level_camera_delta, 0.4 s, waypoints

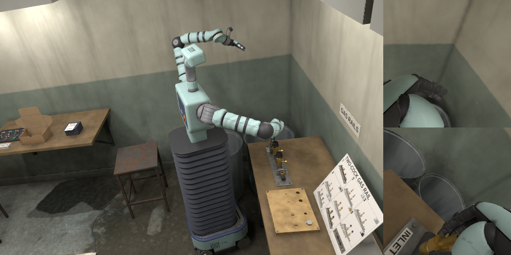R 354 1229 1667, 1 100 -2, 9 2 100, 18, tips 14 23 104, 19 54 105, 4 53 105. L 243 689 2019, 76 53 -37, -20 -36 -91, 81, tips 13 10 103, 18 -89 104, 3 -89 105. Base. Camera 1287, -8 53 85, 99 16 0

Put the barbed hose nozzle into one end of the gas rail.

R499502500502580500485t503521493i498485494m500496498 L502500499500500500500 B500500500
